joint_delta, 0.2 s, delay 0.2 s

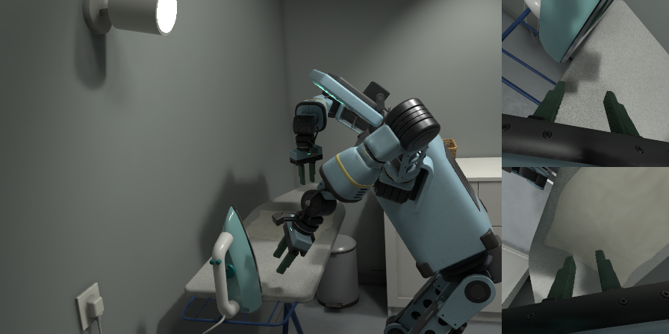R joints 151 26 -101 117 -65 87 -47, 391 -89 1040, 4 -10 -99, 73 69 -4, 30. L joints 49 135 -48 138 89 -14 57, 366 465 961, 58 -5 -82, 33 -90 29, 56. Torso joints 386. Camera -11 1803 1552, 30 -93 -22, -95 -29 -9

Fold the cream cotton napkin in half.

R505527468556486478613500 L450444663537614335624500 T501
